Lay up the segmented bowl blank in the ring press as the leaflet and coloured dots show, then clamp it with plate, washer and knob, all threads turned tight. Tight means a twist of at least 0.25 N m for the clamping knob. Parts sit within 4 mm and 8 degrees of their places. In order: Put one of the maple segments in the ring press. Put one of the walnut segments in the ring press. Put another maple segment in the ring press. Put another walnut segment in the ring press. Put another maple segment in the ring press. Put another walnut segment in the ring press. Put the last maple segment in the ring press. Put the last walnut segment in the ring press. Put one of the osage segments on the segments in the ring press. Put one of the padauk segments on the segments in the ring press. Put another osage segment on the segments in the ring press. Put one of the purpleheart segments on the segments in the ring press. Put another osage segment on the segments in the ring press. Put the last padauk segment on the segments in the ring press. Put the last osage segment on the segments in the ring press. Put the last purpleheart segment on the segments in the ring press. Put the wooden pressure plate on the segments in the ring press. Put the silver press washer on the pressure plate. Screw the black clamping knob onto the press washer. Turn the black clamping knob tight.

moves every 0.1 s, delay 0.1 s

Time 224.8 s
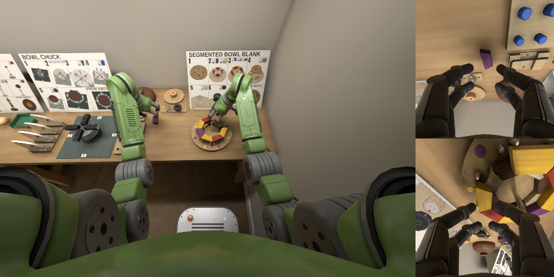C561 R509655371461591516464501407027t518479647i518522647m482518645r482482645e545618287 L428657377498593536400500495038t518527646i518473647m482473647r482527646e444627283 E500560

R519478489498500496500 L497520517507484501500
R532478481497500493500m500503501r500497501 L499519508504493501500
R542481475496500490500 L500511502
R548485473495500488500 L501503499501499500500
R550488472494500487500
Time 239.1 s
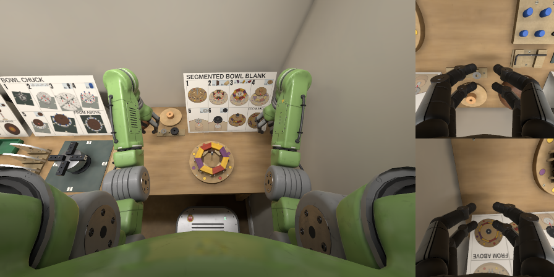C561 R567646344500600500400500499027t518478647i518521647m482521647r482479646e556610274 L435646344500600500400500500027t518522647i518478647m482478646r482521646e448609272 E500560

hold
hold
hold
hold
R500496499e500497501 L500496499e500497501
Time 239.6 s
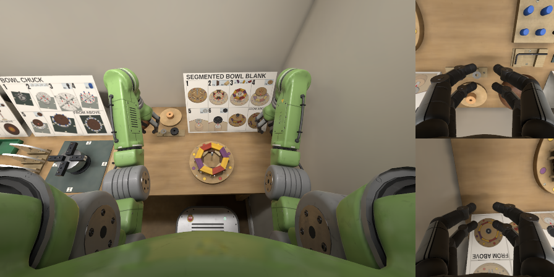C561 R567646344500600500400500499027t518478647i518521647m482521647r482479646e556610273 L435646343500600500400500500027t518522647i518478647m482478646r482521646e448608272 E500560

R500490500e500490502 L500490500e500490502
R500481500e500482501 L500481500e500482501
R500475499e500476501 L500475499e500476501
R500471498e500473501 L500471498e500473501
R500473498e500474501 L500473498e500475501
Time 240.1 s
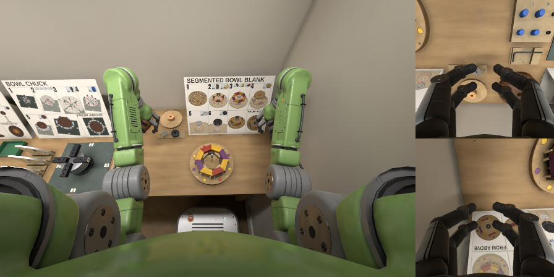C561 R568645344500600500400500499027t518478647i518521647m482521647r482479646e556609273 L435645344500600500400500500027t518522647i518478647m482478646r482521646e448608272 E500560

R500475499e500476501 L500475499e500476501
R500479499e500479501 L500479499e500479501
R500485499e500484500 L500485499e500483500
R500493499e500493501 Le500492501
R500498499e500498501 L500498499e500498501
